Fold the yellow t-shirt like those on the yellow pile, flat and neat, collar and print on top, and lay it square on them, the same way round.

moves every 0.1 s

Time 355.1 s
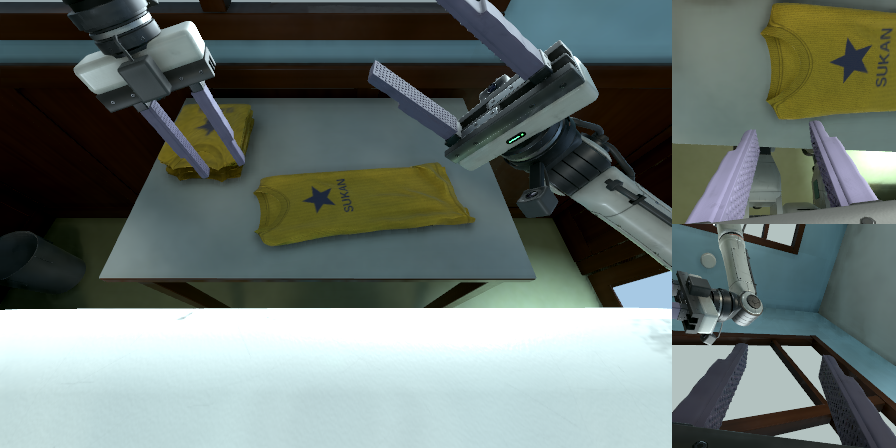C560 R513530316413453518547412499070e624572252 L454580321520597489594484529050e384521280 E500560

R476514535446494504500e501483521
R477513532451496501500e499482523
R478513526456497499500e497481524
R478514520460499498500
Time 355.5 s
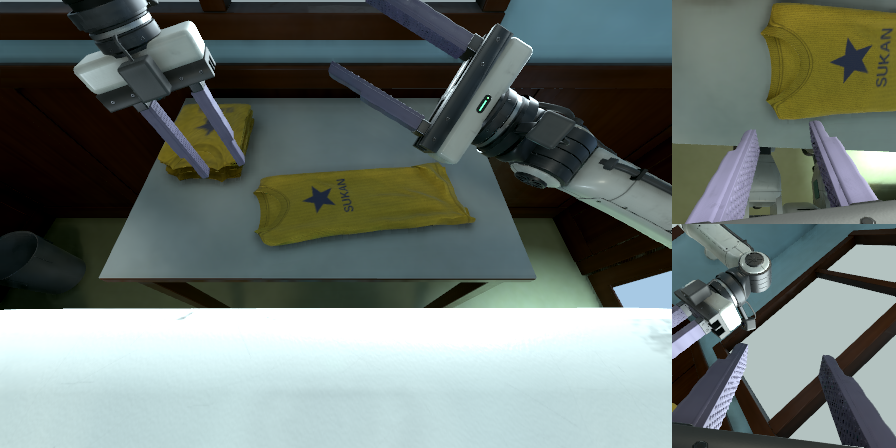C560 R503536330413473541548440564070e623565262 L454580321520597489594484529050e384520280 E500560

R479518513462500496500
R482523506463500493500
R486528500464501491500
R490532494465503490500e494473519
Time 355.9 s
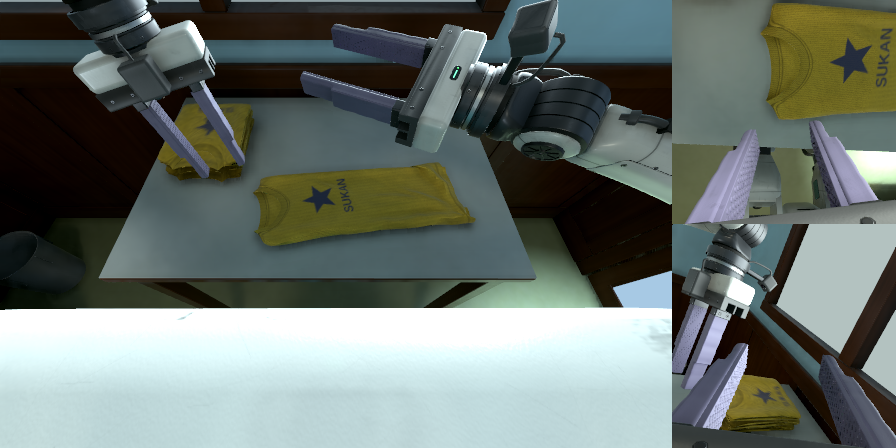C560 R495546334412507547545481587070e621555271 L454580321520597489594484529050e384520280 E500560

R495534489467505488500e496469517
R502534486469506486500e495470515
R508533483470508486500e494470513
R513530481473509485500e495468511
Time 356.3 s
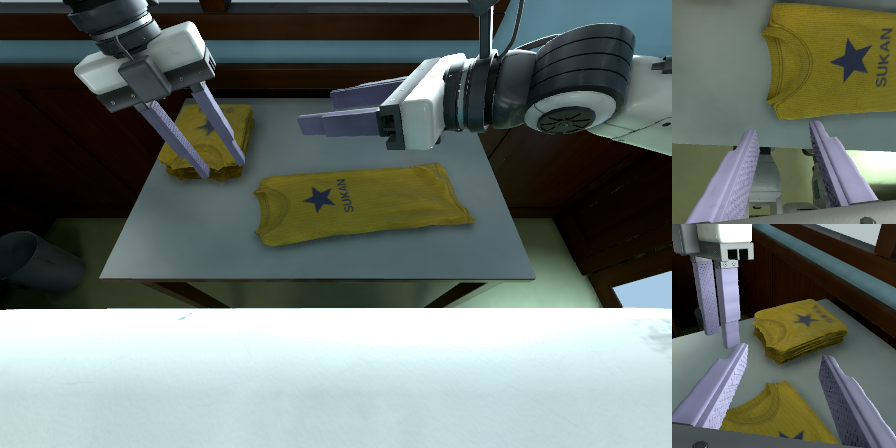C560 R495562328422545543554515583070e619542278 L454580321520597489594484529050e384521280 E500560

R519527480476510484500e494470510
R523524479478511484500e493471507
R526520480480512484500e492470506
R528515480482512484500e493471504
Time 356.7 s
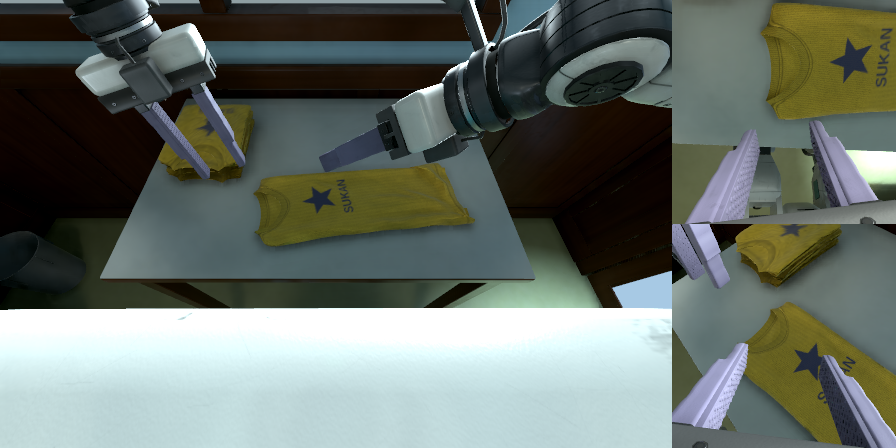C560 R505573319443575534572526565070e617529281 L454581321520597489594484529050e384521280 E500560

R530511480485512484500e492474503
R531508481487511484500e493477502
R530506482489511485500e495477500
R529503484491511487500e494478498
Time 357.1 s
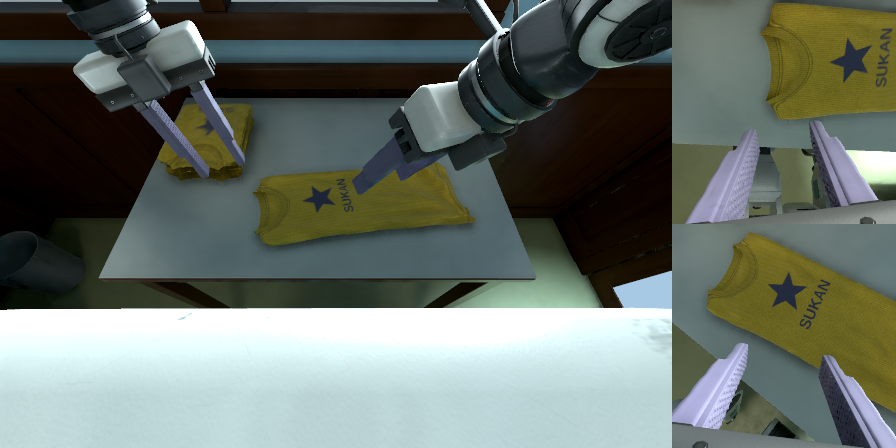C560 R518576310468591525587519545070e614518281 L454580321520597489594484529050e384520280 E500560

R527500485492510488500e495481498
R525499487493509489500e496484498
R522498489495508490500e495487499
R518497490496507491500e495487499
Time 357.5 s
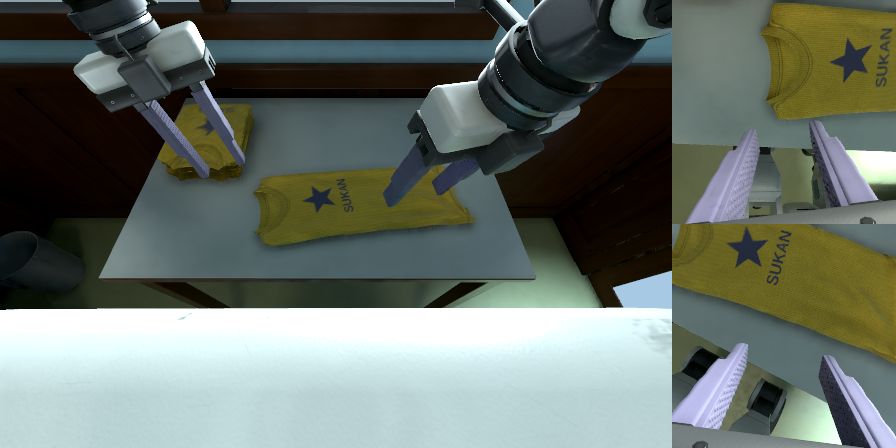C560 R530576304487597519595507530070e613511279 L454580321520597489594484529050e384521280 E500560

R514498492497505493500e496489499
R511498494498504495500
R508499496498503497500
R504499498499501498500
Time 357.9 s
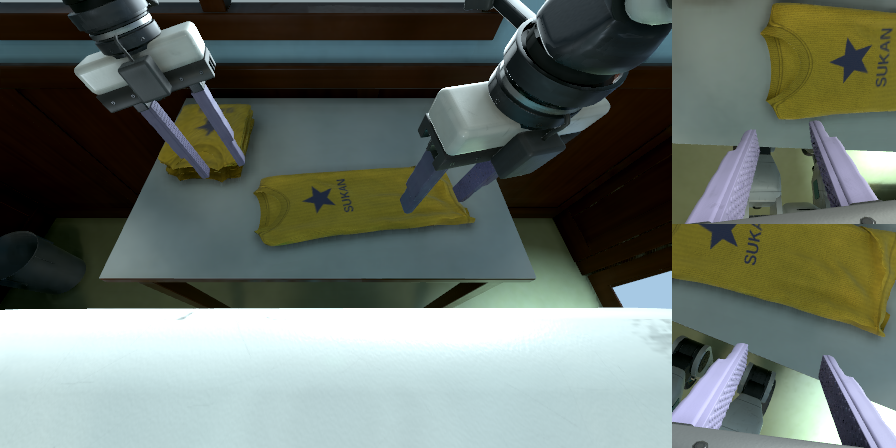C560 R535575301495599516597501524070e612508279 L454580321520597489594484529050e384521280 E500560

hold
R499500500
hold
hold
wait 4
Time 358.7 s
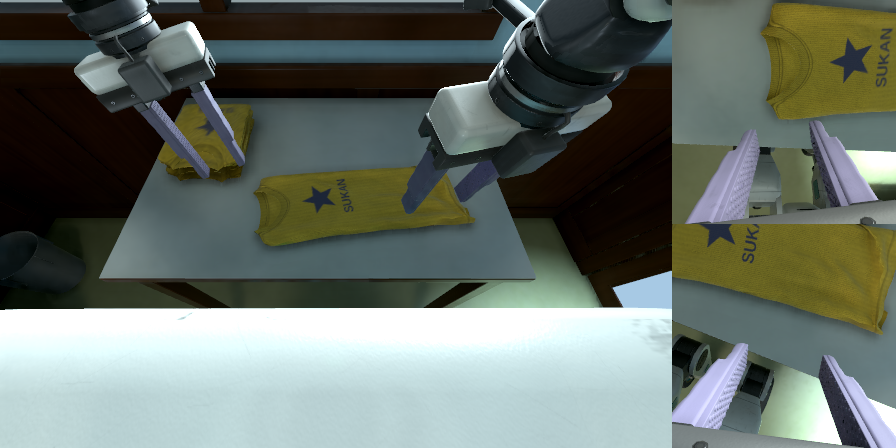C560 R535575301496599516597500524070e612508279 L454580321520597489594484529050e384521280 E500560

B500500502
B501500509
B502500519
R499500501 B504500530
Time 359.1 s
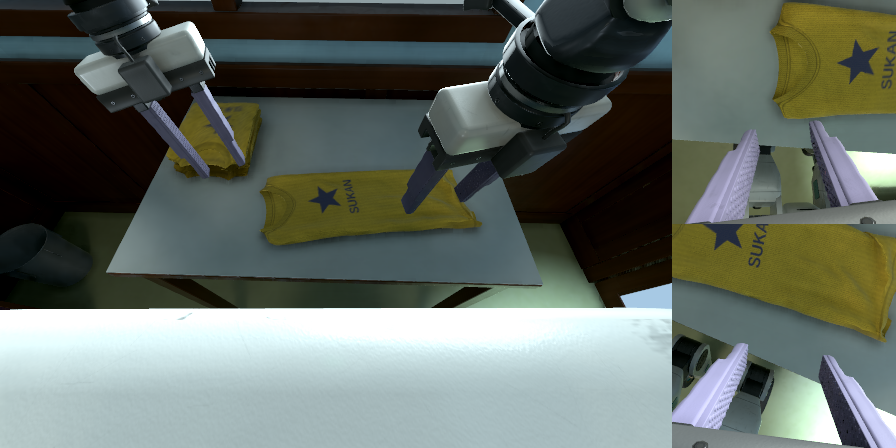C560 R535575301496599516597500524070e612508278 L454580321520597489594484529050e385521281 E500560

B506500540
L499500500 B507500549
R499500500 B508501556
R499500500 B509501563
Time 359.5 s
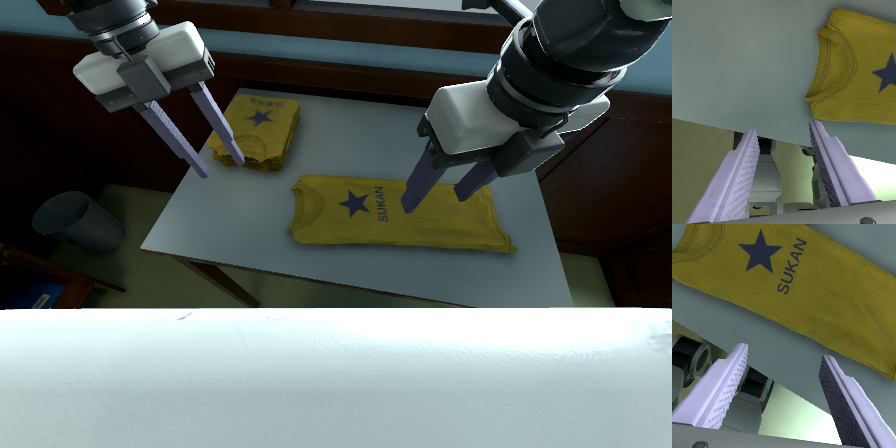C560 R535575301496599516597500524070e613508276 L454580321520597489594484529050e385521282 E500560

B510501569
B510500573
L499500499 B510500576
B510501577
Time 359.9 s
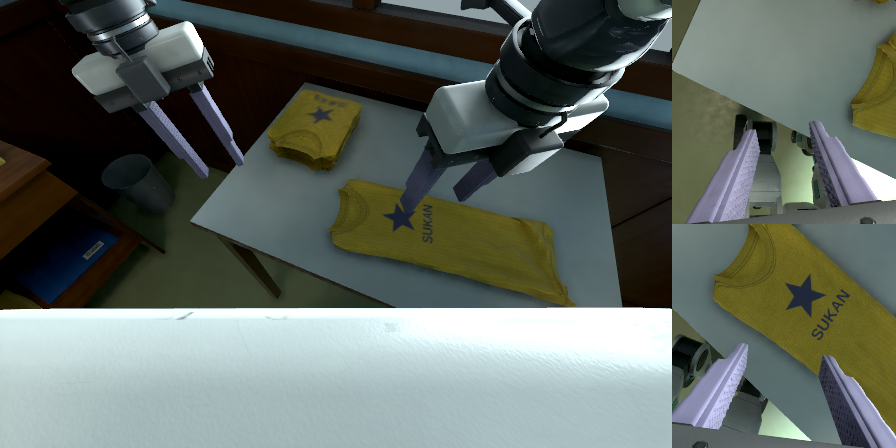C560 R535575301496599515597500524070e613508275 L454580321520597489594484529050e385521283 E500560

B511501577
R499500500 B511501575
B510501572
L501500500 B509501567
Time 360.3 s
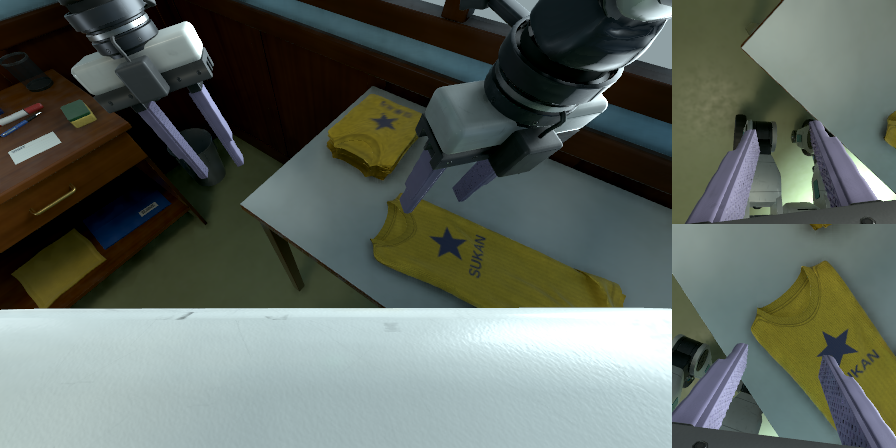C560 R534575301496599515597500524070e613508276 L454580321520597489594484529050e385521282 E500560

B508500561
R501500500 B508500554
B507500546
B505500536
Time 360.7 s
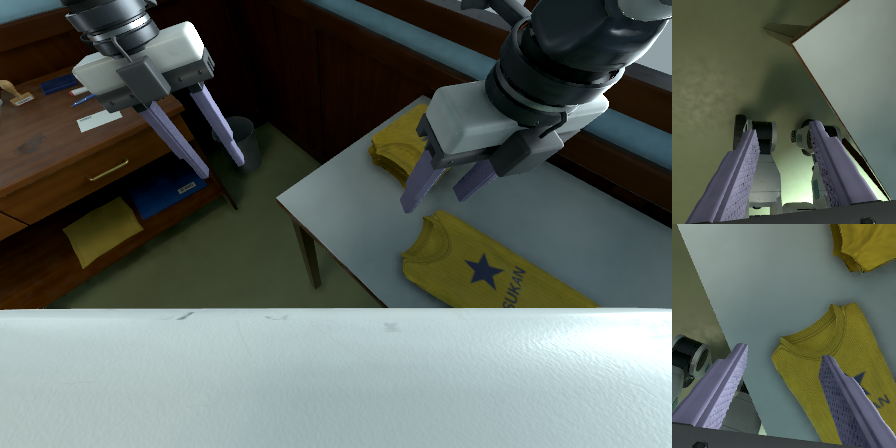C560 R535575301496599515597500524070e612508278 L454580321520597489594484529050e385521281 E500560

B503500526
R501500499 L501500500 B502500516
B501500505
L501500501 B501500494
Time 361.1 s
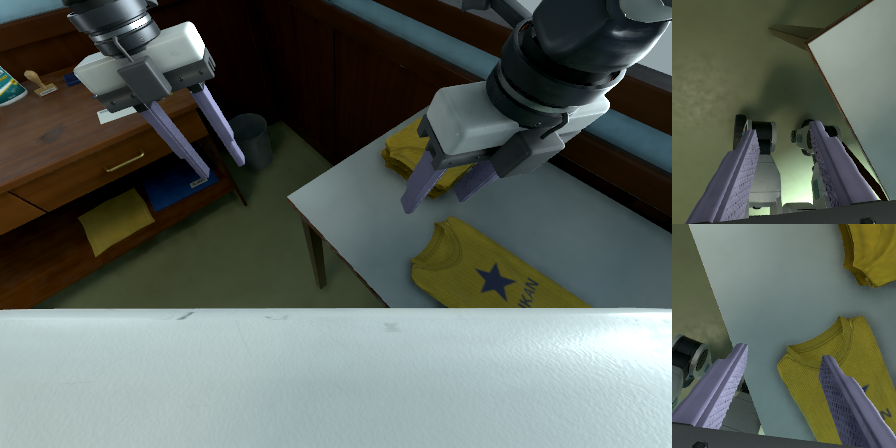C560 R535575301496599515597500524070e611508280 L454580321520597489594484529050e384521279 E500560

B502500485
B503500475
R501500500 L501500500 B504500466
B506500457
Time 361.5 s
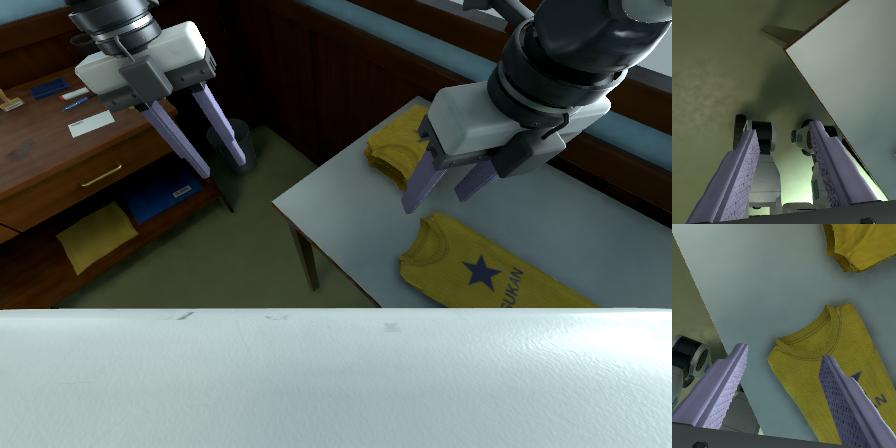C560 R535575301496599516597500524070e611508281 L455580321520597489594484529050e383521278 E500560

L501500500500501501500 B507500449
B507500442
L500500500500500500500 B508499435
B509499430
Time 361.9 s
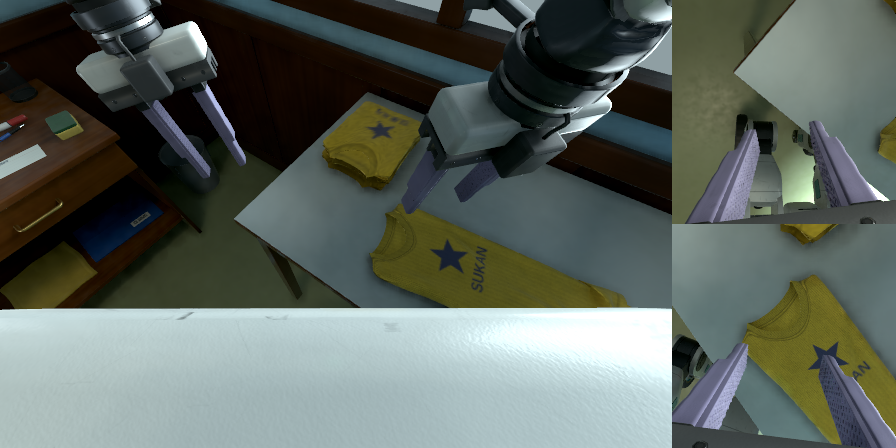C560 R535575301496599516597500524070e610508282 L455580321519597488595485529050e383521277 E500560

R501500500 B509499426
R501500500500501500500 L501500500 B510500424
B510500422
B510499422
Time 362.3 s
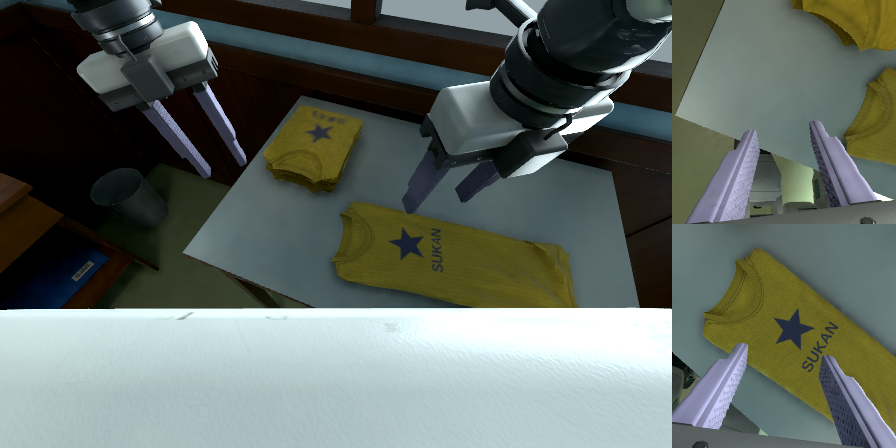C560 R535575301496599516597500523070e610508282 L455580321519597488595485529050e383520276 E500560

B510499423
L500500500 B509499425
B509499428
B509500433
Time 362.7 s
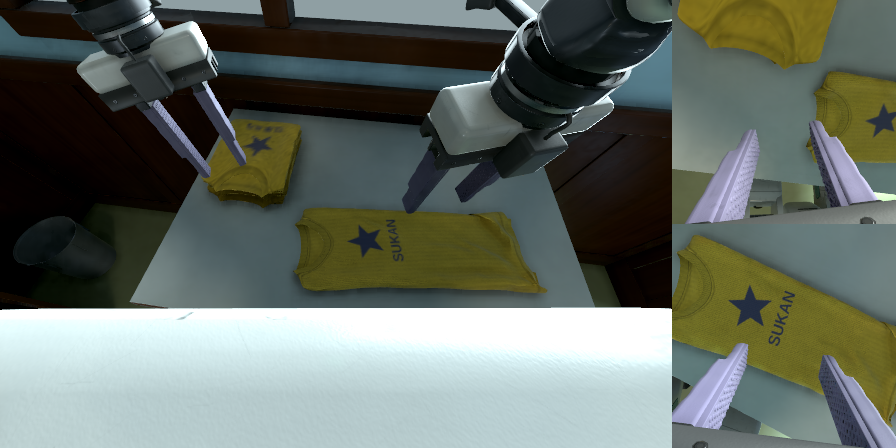C560 R535575301496599516597500523070e610508281 L455580321519597488595485529050e383521277 E500560

B508500439
R499500500 B507500446
B506499453
B504500462
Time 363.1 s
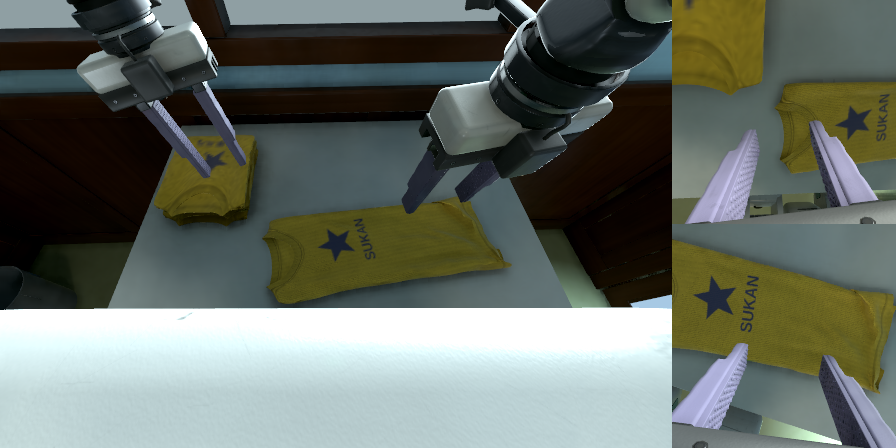C560 R535575301496599516597500523070e611508280 L455580321519597488595485529050e383520279 E500560

L499500500 B503500471
R499500500 B503500481
B502500490
R499500500500499500500 L499500500
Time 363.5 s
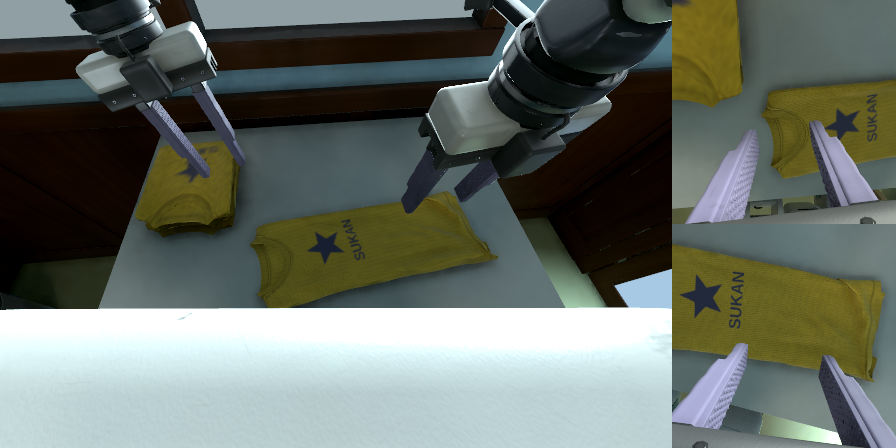C560 R535575301496599516597500523070e612508279 L454580321519597488595485529050e384521280 E500560

hold
hold
hold
L502500500500500500503
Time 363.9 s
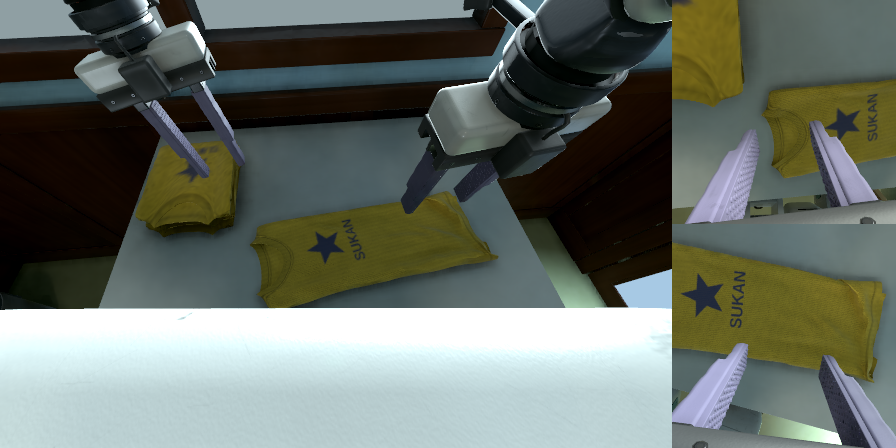C560 R535575301496599516597500524070e612508279 L454580321519597488594485529050e384521280 E500560

R498503500 L510502499
R496505499 L520504499500501501506
R496507499 L527505499499501502500
R495508499 L531506498499501502503
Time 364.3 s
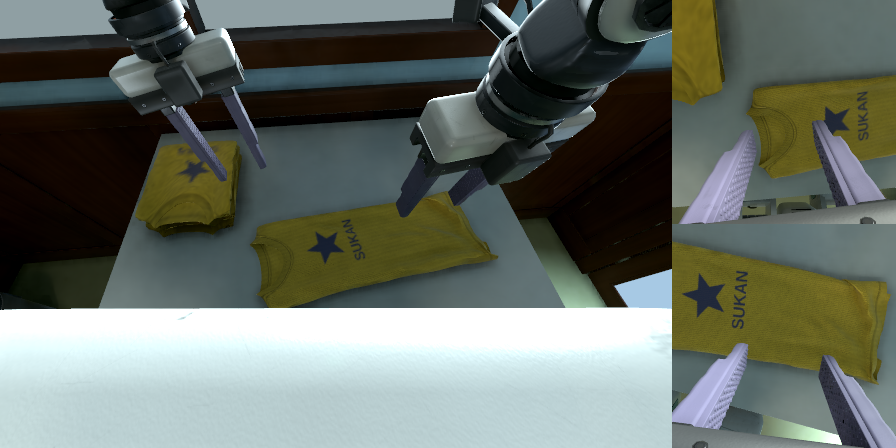C560 R533578300496599516597500524070e611508281 L464582320517598487595487528059e389520285 E500560

R494509499 L533507498500501502500e523497518
R494509499 L534507499500501502503e526495518
R494510499501501500500 L536507499499501502500e530497519
R494511499 L536508498499501502503e531499518
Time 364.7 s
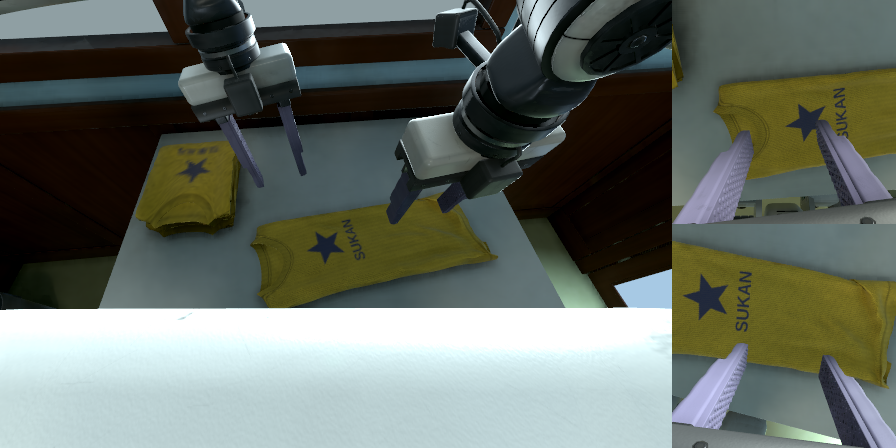C560 R530582300497599517597499523070e608509283 L479585319513598486596491526065e401519294 E500560

R494512498 L536509497499501502500e532500516
R493513499500500501500 L536509498500501502504e534501515
R494514499 L535511498500502502500e534501513
R494515499 L534512498499502502500
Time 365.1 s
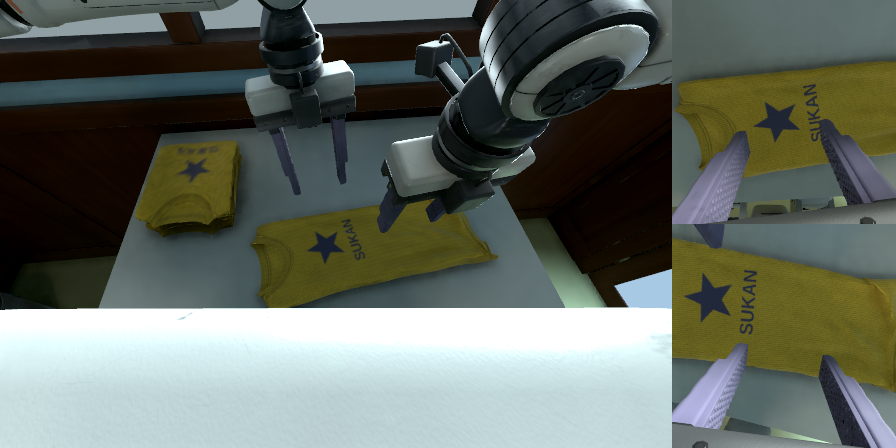C560 R528588299496599516597500523070e605511286 L495590318509598484597495524069e417519300 E500560

R494516499501501500500 L531514498499501502500
R495517499 L529515498500501502500
R496518499 L527516498500501502500
R496519499 L524518499499501502500
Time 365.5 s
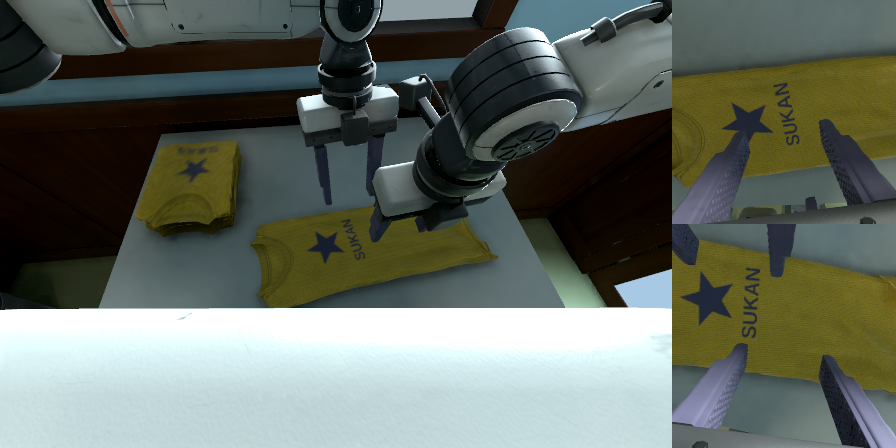C560 R525596299497598517598500522070e602514290 L508597317505598483597499523069e432522304 E500560

R496521499 L521520499499501501500
R496522499 L519521499500501501500e520509501
R497523500e494510506 L516522499e518508501
R498524500e495510506 L514523500
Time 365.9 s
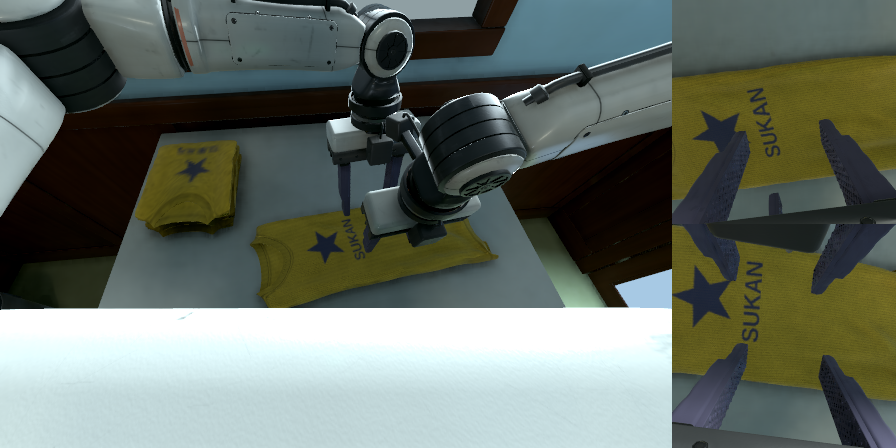C560 R524606299497598517598500522070e599519293 L516606317503598482598501521069e442527305 E500560

R498524500 L510523500
R498524499 L508524500
R499524499 L506524500
R500523500 L504522500
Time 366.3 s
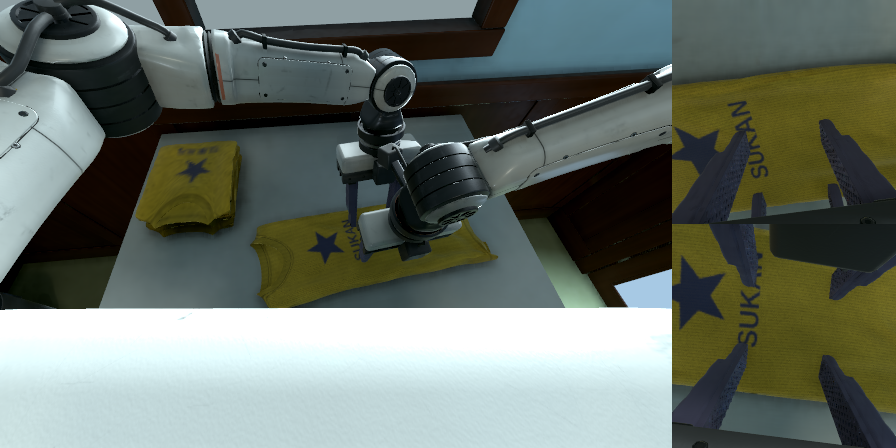C560 R523617299497598517598500522070e596526296 L519617317503598482598501521069e447534305 E500560

R500521500 L502520499
R500518500 L501518500
R500510500 L500511500
hold
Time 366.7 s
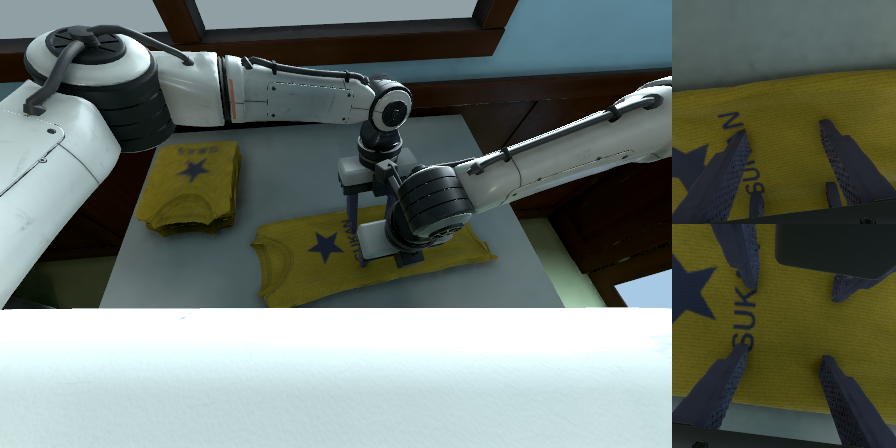C560 R523623299496598517598500522070e595531297 L519623317504598482598500521069e448538305 E500560

R500500500 L500500500
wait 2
R500501500 L500501500
L500503500
R499501500 L500504500
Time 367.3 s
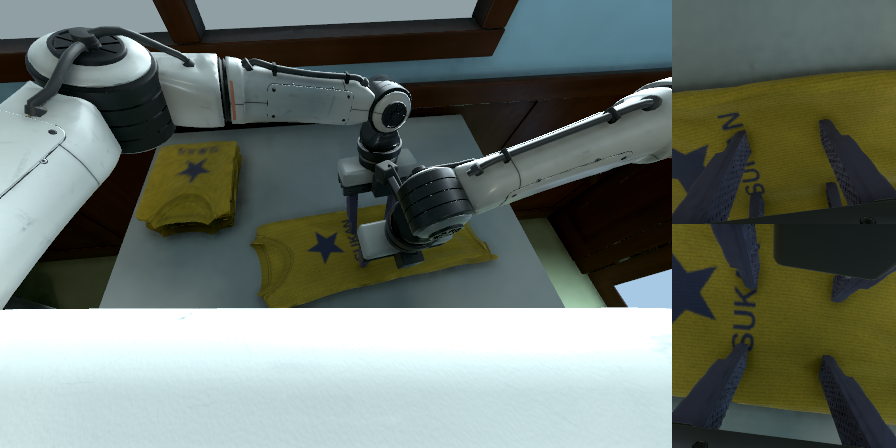C560 R523624299496598517598500522070e596531297 L519624317504598482598500521069e448539305 E500560

R499501500 L500504499
R500501500 L500503499
R501501500 L500503499
R500502500 L500503499
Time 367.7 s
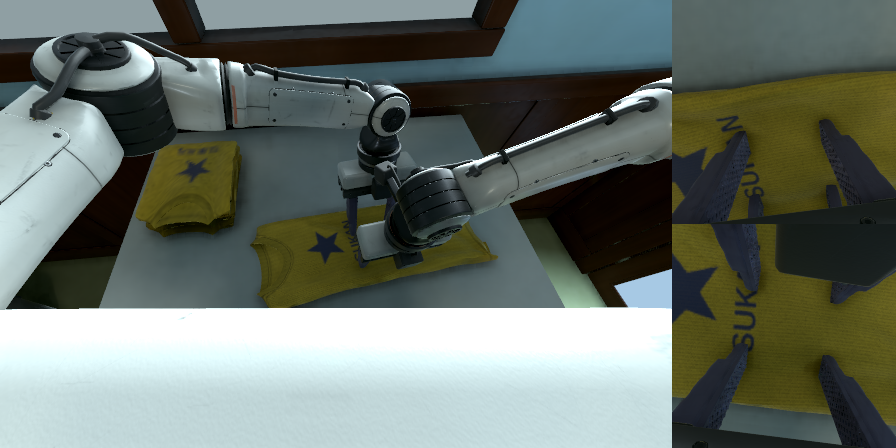C560 R523624299496598517598500522070e595531297 L519625317504598482598500521069e448539305 E500560

L500503499
R500501501 L500504499
hold
R500502500
R500502500
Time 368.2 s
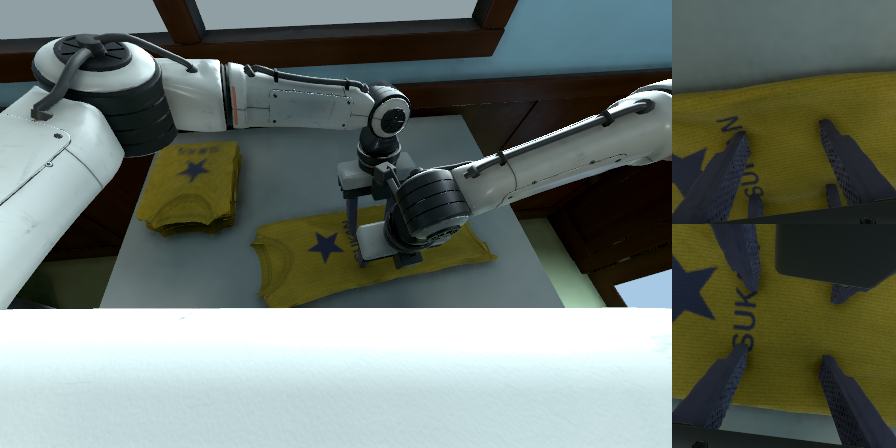C560 R523625299496598517598500522070e595532297 L519626317504598483598500522069e448540305 E500560

hold
R500501501500500500495 L500503499500500500496
R500502501
hold
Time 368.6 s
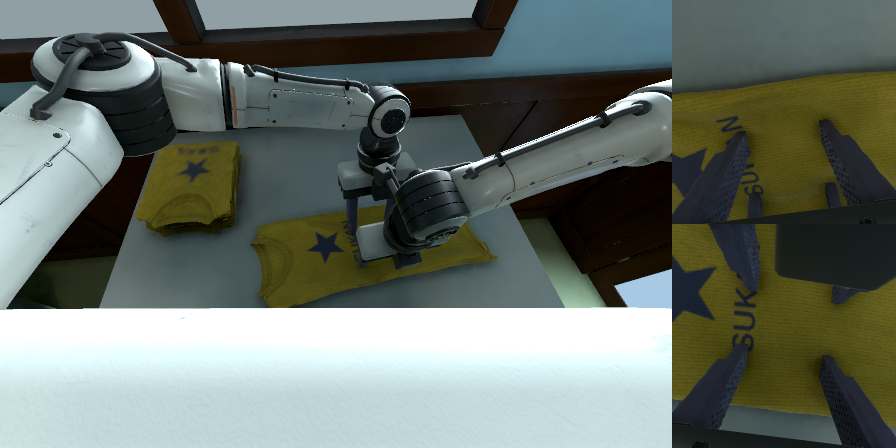C560 R523625299496598517598500522070e595532297 L519626317504599483598500522069e448539305 E500560

hold
R500502501
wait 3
R500503501 L500502499
hold
R501502500
L500503500
